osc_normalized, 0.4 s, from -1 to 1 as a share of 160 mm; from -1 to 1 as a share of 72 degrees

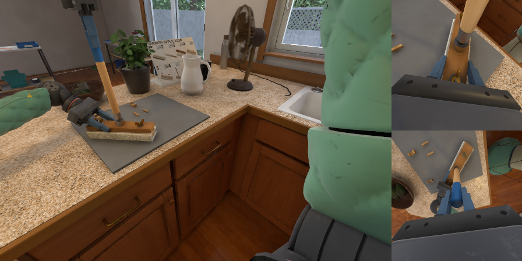R 736 -101 343, 1 1 -100, -100 -8 -1, 23. L 765 -71 60, -50 -65 -57, -78 62 -1, 48. Base. Camera 137 -49 409, 68 -46 -57, -55 -83 1

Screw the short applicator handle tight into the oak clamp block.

[0.000, 0.000, 0.000, -0.004, 0.003, -0.006, 0.30, 0.000, 0.000, 0.000, 0.000, 0.000, 0.000, 0.32, 0.000, 0.000, 0.000]
